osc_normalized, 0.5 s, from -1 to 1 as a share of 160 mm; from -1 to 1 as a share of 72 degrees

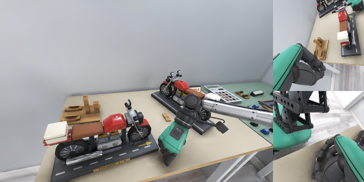R 407 -232 -5, 0 0 -100, -56 83 0, 3, tips 18 34 106, 19 59 107, 6 43 65, -9 41 57, -21 40 52. L 467 299 289, -1 -1 -100, -57 82 0, 0, tips 15 -42 124, 24 -50 126, 6 -49 124, -10 -42 60, -21 -40 54. Base. Camera 214 -23 430, 81 -24 -53, -24 -97 7

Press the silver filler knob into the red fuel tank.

[-0.003, -0.001, 0.153, 0.000, 0.000, 0.000, 0.98, -0.003, -0.014, 0.006, -0.005, 0.016, 0.007, 0.000, 0.007, 0.008, -0.002, 0.001, 0.015, -0.001, 0.000, 0.008, 0.000, 0.000, 0.000, 0.000, 0.000, 0.000, 1.00, 0.000, 0.000, 0.000, 0.000, 0.000, 0.000, 0.000, 0.000, 0.000, 0.000, 0.000, 0.000, 0.000, 0.000, 0.000, 0.000, 0.000, 0.000]
